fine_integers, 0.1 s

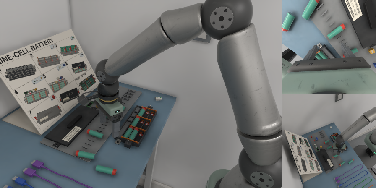R 516 -58 852, -1 0 -100, 85 -52 0, 81. Camera 229 459 1379, 27 -80 -54, -93 -37 8
51591,-5837,85209,-27393,-15371,128,8087

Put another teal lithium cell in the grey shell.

54466,-4601,85409,-24337,-19917,-4,8087
